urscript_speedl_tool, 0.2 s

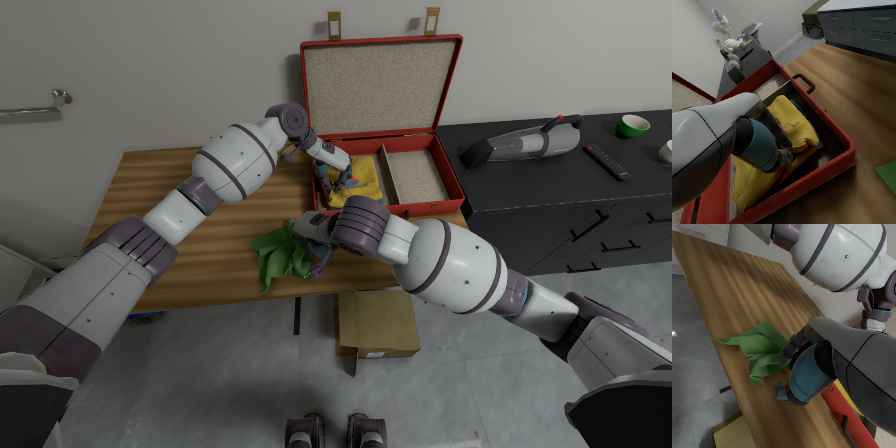R -51 619 331, 0 100 -1, -66 1 75, 33, tips 21 31 153, 30 85 154, 5 85 154. L -7 663 586, 0 100 -1, -100 0 -4, 2, tips 21 -45 153, 30 -66 156, 6 -68 154. Base. Head 0 56. Camera 728, 0 83 56, 100 0 0

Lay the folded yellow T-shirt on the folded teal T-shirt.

speedl(in_tool([0.000, 0.000, 0.000, 0.00, 0.00, 0.00]), a=5) # right
rq_move(184) # right
set_thumb([0.000, 0.000, 0.000]) # right
set_index([0.000, 0.000, 0.000]) # right
set_middle([0.000, 0.000, 0.000]) # right
speedl(in_tool([0.000, 0.000, 0.000, 0.00, 0.00, 0.00]), a=5) # left
rq_move(200) # left
set_thumb([-0.002, 0.027, 0.000]) # left
set_index([0.000, -0.027, -0.006]) # left
set_middle([0.000, -0.020, 0.001]) # left
set_base([0.000, 0.000, 0.00])
set_head([0.00, 0.00])
